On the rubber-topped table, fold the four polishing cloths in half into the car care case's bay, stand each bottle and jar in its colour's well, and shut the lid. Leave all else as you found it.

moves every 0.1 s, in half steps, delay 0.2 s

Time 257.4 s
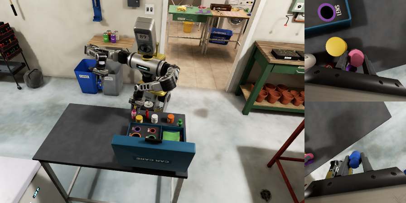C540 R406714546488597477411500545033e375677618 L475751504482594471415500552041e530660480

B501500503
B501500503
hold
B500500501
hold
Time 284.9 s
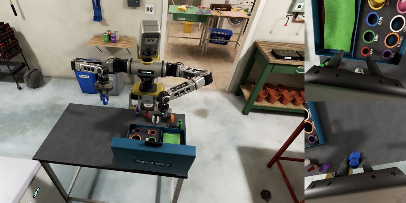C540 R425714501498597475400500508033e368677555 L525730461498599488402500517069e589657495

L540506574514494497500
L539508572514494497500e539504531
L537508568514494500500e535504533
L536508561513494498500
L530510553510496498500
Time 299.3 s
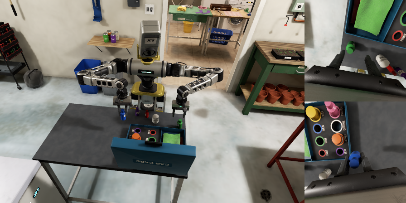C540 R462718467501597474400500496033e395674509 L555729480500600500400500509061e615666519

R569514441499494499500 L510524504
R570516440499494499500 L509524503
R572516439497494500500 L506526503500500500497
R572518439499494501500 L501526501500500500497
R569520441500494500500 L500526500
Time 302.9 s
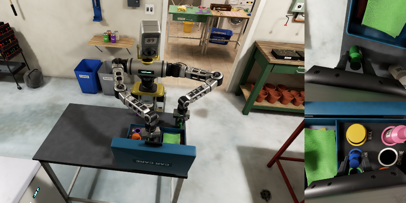C540 R508746428504597474401500485033e455688494 L559751482500600500400500509038e617674519

R500510500
R500510500 L500500500500500500496
R500508500
hold
R501502501
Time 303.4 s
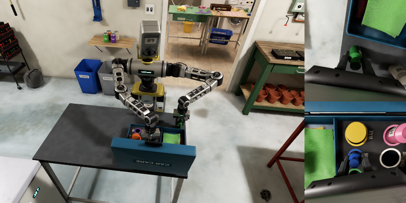C540 R508749428504597474401500485033e456689494 L559751482500600500400500509037e617674519

hold
hold
R500502500501500499513
hold
hold
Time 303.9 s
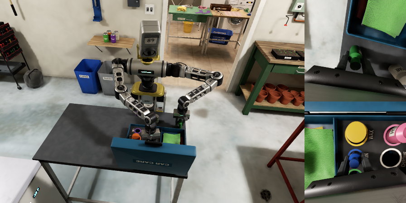C540 R508750428504596474401500485035e456690494 L559751482500600500400500509037e617674519

hold
R500494500
R500486500
R500474503
R500464503
R499458504
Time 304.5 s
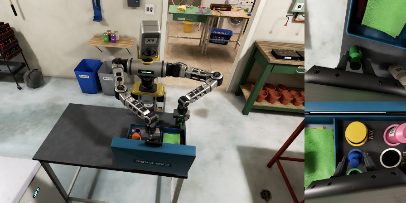C540 R508749428504597474401501485046e456689494 L559751482500600500400500509037e617674519

R499458507501500501500
R497458511
R496456516
R493458519503500500503 L500496500
R494466521 L500490500
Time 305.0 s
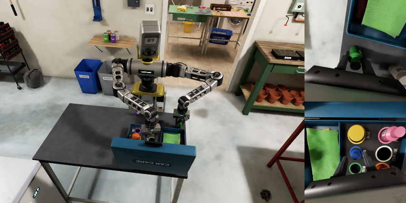C540 R508738430504597475401500485046e453684493 L559751482500600500400500509037e617674519

R492474531503500500500 L500480500500502500500
R486480539503500500500 L499474501
R480484550504500501500 L497468500
R475488562507502501500 L497464497
R470490573507502501500 L497460497
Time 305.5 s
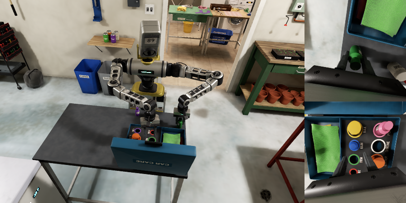C540 R505729437504597477401500485049e445679492 L559747482500600500400500510037e617673520

R466490580507502501500 L493458496
R464492587509502503500 L490458493
R463494589510502501500 L490466490
R466494586508502500500 L487474490
R468496583508504500500 L484482488
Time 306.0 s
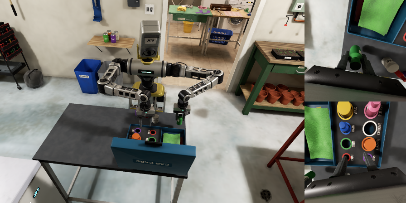C540 R497727457502598482401500486049e429677493 L558737481500600500400500510037e617670520

R473500579509504503500 L478488485
R475502576509502503500 L474490481
R477504574507502501500 L468490478
R477506577508502500500 L464492474
R478508578508502500500 L462494473e465480464
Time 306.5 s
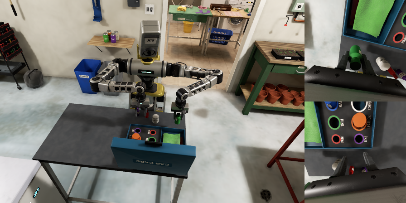C540 R489726479501599489401500489049e417677496 L553732477500600501400500510037e613667515

R478508576507502501500 L460494473
R481510570507502501500 L458492471
R483512564507502501500 L457494470
R486514553507502501500 L458498469
R490514540 L458498471
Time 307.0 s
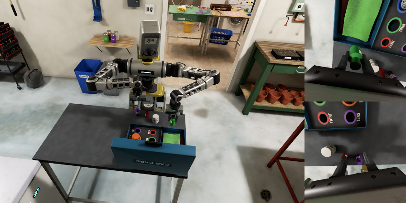C540 R483728499501600495400500491049e410679499 L542730470500600501400500510037e604663505

R494514530503500500500 L458498471
R496516521503500500500 L460500470
R498520514503500500500 L457502467
R497524511503500500500 L452506466
R497526509 L451506465
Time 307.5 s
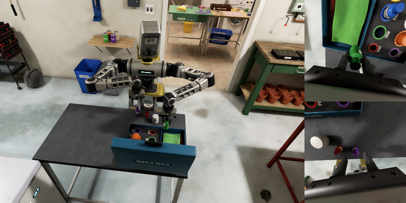C540 R480732509500600498400500492049e409681500 L531729462500600501400500510037e593662497

R499526507 L452508466
R500524506 L455508469
R501522501 L458510471497500500500
R500524500501500501500 L464510474
R500524500 L473510480
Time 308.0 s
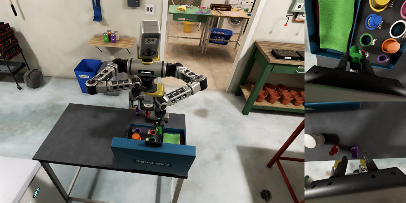C540 R480738511500600500400500492049e408685500 L518731453500600501400500510037e579663489

R500524500 L481510485
R500524500 L486512489
R500524500 L490512493
R499524499 L491514495
R499520499 L491516495
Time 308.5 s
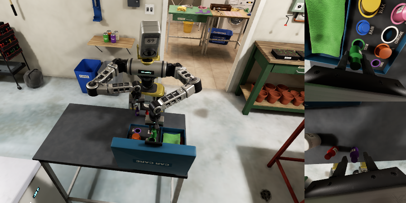C540 R480745512500600500400500492049e409689500 L511734448500600500400500510037e571665486

R500518500 L494518495
R500514500 L496516496e490502496
R501508501 L496514496
R500504500 L496510499
L499508499
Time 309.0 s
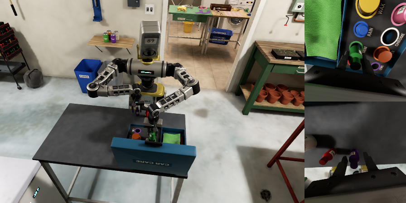C540 R480750511500600500400500492049e408692501 L509739446500600500400500510037e569667484

L499504499
hold
hold
hold
R501500501 L501502499
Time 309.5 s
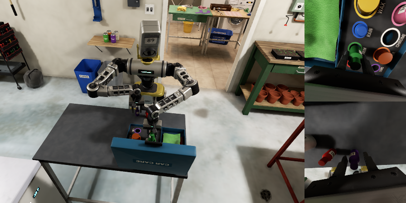C540 R480751511500600500400500492049e408692501 L509741446500600500400500510037e567668484

R503502503 L501506499
R504502504 L501510499
R503502503499500499496 L501512499501500501500
R500500503 L500514500
R499500501500500500496 L500514500
R500500500 L500514500
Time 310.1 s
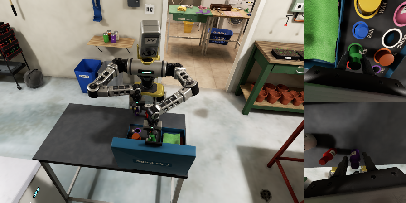C540 R480751512500600500400500492045e409693501 L509743446500600500400500510037e567669484

R501500499500500500496 L500514500
L500512500
R500500500500500500496 L499510501
L499510501
R500500500500500500496 L501510501
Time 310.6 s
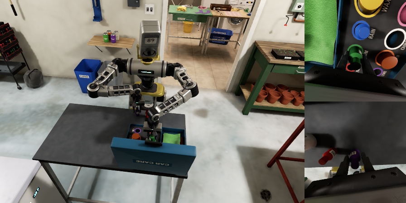C540 R480751512500600500400500492033e409693501 L509747445500600500400500510037e567671483

L501508501
R500500500500500500496 L500508500
L500506500
R500500500500500500496 L500504500
hold
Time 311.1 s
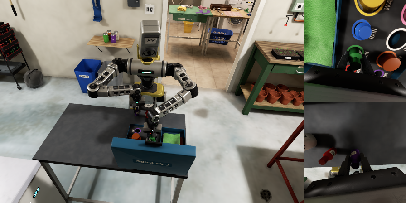C540 R480751512500600500400500492029e409693501 L509749446500600500400499510037e567673483

hold
L500502500500500500513
hold
hold
hold
L500494500
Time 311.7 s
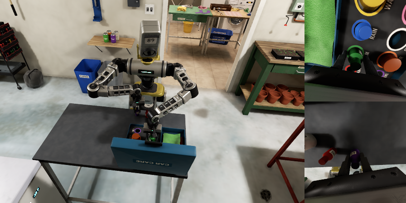C540 R480751512500600500400500492029e409693501 L509750446500600500400500510050e567673483

L500484500
L500472500
L500462500
R500496500 L500456500
R500490500 L501456499
R500482500 L504458498499500499500
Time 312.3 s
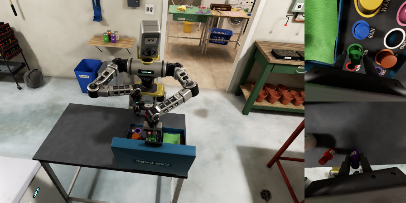C540 R480751512500600500400500492029e409693501 L509744446500600500400500510050e568670484

R500474500500502500500 L506458500
R501468499 L506456500497500500503
R500464497 L508458500496500502500
R500460494 L513460498494498500504
R501456490 L520462497494498500500
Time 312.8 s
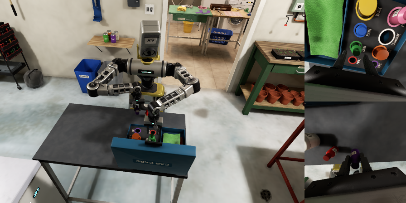C540 R480746512500600500400500493029e409690500 L510733446500600499400500510052e569665485

R501460487 L527464498492500500504
R501466484 L540464496489500500500
R501474482 L548466496487500502503
R502482474 L555466497487500502500e553480531
R503490465 L561466497486500500504e555480535
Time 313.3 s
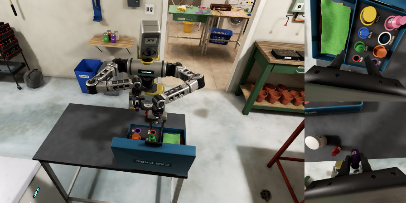C540 R481735509500600500400500493029e409684500 L516722445499600491400500509060e577659489

R503490456500502500500 L563468494484500502500
R504492449 L563470494484500502504
R505494445500502500500 L562470495483500500500
R505494445500504500500 L559470495483500500504
R504496446 L554470496484500502500
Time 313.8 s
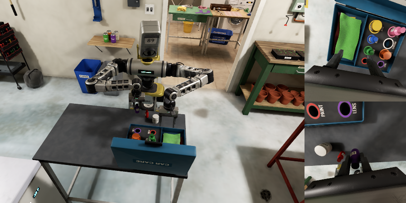C540 R481732499500600500400500493029e409682500 L532713444497597478400499509071e592656498

R504498446499502501500 L547470494486500500500
R503502448499502501500 L541468495486500500500
R503504448500504500500 L541466495483500500505
R503506448 L542464493482500502500
R504506449499502499500 L541466492482500502500
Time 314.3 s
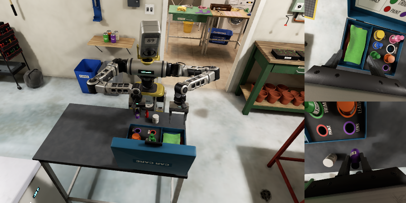C540 R483731484499600500400499496029e412682498 L546705442497593463400500509075e604657508

R504508452499504499500 L539466490482500502500
R504508457 L537466490483500500505e524502533
R503510467 L534468491484500502500e519502529
R502510477 L529472492486500500500
R501512484 L527476492487500502500
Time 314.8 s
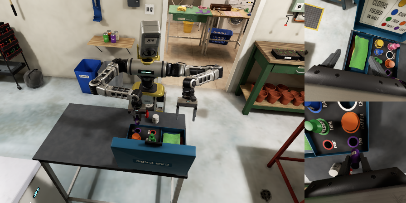C540 R484733471500600500400500499029e416683497 L557696440495585448400500509085e612659517

R500512489 L520480494490500502505
R500514492 L513488495492500500500
R501516493 L507494498
R503518494
R501516496
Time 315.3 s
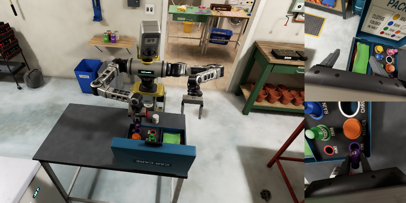C540 R484736467500600500400500499029e418684496 L563690438494579439400500510090e616661522

R500514494
R501512496
R501508499
R500504500
hold
